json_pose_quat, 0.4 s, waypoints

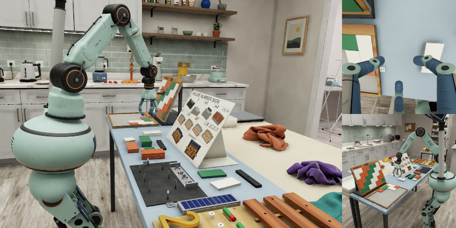R 427 219 910, 7 10 -99, -56 -82 -12, 64, tips 0 -40 146, 35 20 146, -34 20 146. Base. Camera -75 -1190 1232, 41 89 -21, 91 -41 3
{"arm": {"position": [0.427, 0.219, 0.910], "rotation": [0.058, -0.954, 0.292, -0.018], "gripper": 0.064, "thumb": [0.000, -0.040, 0.146], "index": [0.035, 0.020, 0.146], "middle": [-0.034, 0.020, 0.146]}, "base": [0.000, 0.000, 0.000]}

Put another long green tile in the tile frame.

{"arm": {"position": [0.379, 0.074, 0.909], "rotation": [0.058, -0.911, 0.407, -0.026]}}
